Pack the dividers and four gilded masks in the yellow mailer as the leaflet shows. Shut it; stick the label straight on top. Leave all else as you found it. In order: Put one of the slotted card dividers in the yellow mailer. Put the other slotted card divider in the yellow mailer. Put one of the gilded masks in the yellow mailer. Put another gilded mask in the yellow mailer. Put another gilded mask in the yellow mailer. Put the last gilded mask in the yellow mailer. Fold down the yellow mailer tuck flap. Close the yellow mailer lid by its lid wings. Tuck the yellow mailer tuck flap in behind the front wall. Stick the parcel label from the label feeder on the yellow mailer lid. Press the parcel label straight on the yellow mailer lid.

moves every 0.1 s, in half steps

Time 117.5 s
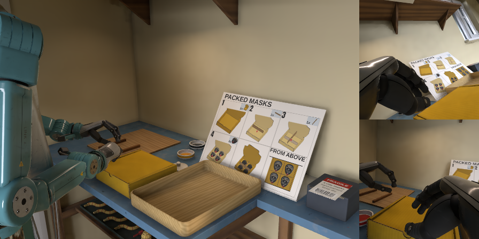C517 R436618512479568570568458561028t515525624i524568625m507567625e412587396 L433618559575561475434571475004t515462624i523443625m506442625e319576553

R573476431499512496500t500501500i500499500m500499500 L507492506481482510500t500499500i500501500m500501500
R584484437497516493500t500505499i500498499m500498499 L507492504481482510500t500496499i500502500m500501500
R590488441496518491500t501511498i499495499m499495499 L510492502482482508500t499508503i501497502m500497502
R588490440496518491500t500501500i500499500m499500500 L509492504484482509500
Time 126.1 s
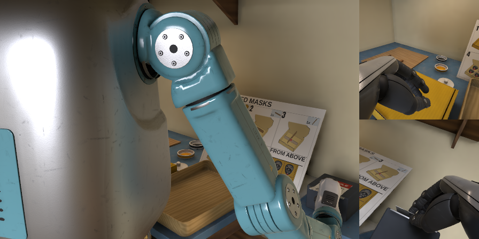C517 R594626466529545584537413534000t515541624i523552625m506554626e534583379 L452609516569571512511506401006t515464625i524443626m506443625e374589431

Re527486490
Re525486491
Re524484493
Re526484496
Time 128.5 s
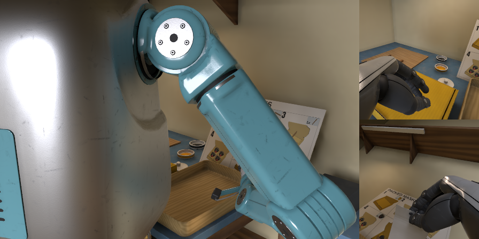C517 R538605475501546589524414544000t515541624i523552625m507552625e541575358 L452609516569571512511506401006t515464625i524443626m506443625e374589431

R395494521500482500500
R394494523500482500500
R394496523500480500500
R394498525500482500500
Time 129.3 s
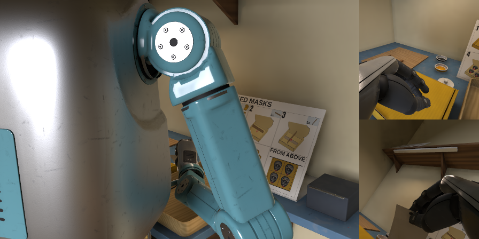C517 R493604487484546588516414548000t515542623i524552625m507552625e523587369 L452610516569571512511506401006t515464625i524443626m506443625e374589431

R401510547e421524550
R405510546e430516554
R438506531e457508537
R477502511
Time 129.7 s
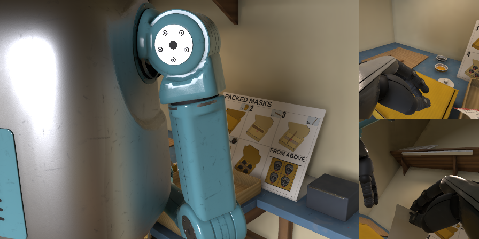C517 R475606496484545588515413548000t515542623i524553625m507552625e509591379 L452609516569571512511506401006t515464625i524443626m506443625e374589431

hold
R502500498
hold
B500502499
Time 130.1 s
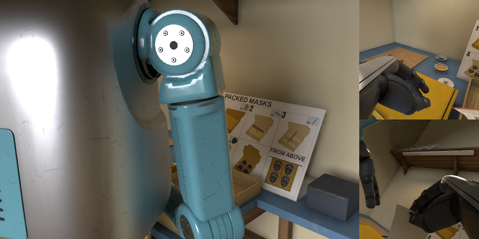C517 R474606496483546587515413548000t515542623i524553625m507552625e508591379 L452609516569571512511506401006t515464625i524443626m506443625e374589431

B502508494
B504517487
B506527481
B508536475
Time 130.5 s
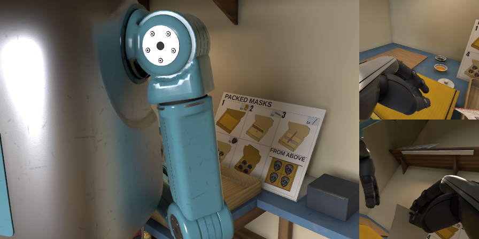C517 R472606498486545588517413547000t515542623i524553625m507552625e502591380 L451609519569571510508506400006t515464625i524443626m506443625e370589437

B511543469
B513550463
Ri499496499m498493496 B514556459
B515560456
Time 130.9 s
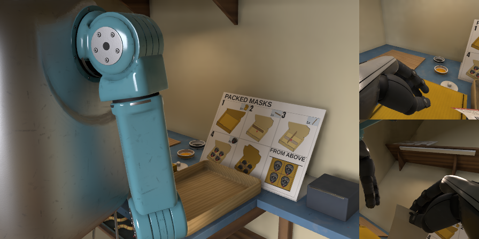C517 R465606506496545589522413545000t515542623i524553625m507552625e482591385 L446609529570571502497506400006t515464625i524443626m506443625e357589456

B516563454
Rt501509497i499495498m500494497 B517565452
B517566451
B517565452
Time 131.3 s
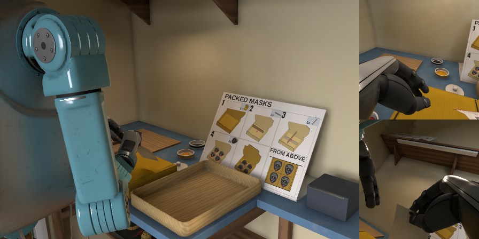C517 R458606517509546589528413542000t515541623i524553625m506552624e457591395 L442609542570571492482506402006t515464625i524443626m506443625e343589483

B516562454
B515558457
B514554460
B512548465
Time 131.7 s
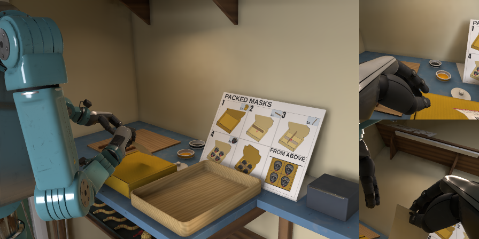C517 R452606529521546587533413538000t515541624i524553625m506552624e435591408 L440609556568571483469506405006t515464625i524443626m506443625e334589510

B510541470
B508533476
B506524482
B503515489
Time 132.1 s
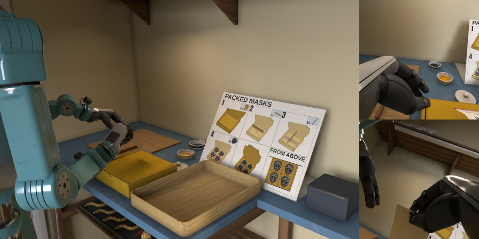C517 R450606536527546585536413535000t515541624i524553625m506552624e423591416 L439610564567571477462506408006t515464625i524443626m506443625e330589526

hold
hold
hold
hold
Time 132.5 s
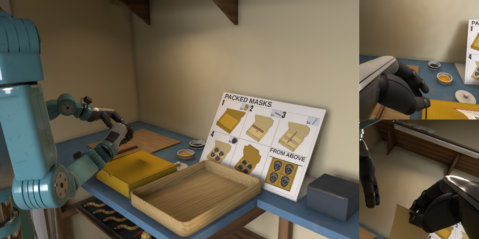C517 R450606536528545585536413534000t515541624i524553625m506552624e422591417 L440609564566571477461506408006t515464625i524443626m506443625e330589528

hold
hold
hold
R507516497502496502500
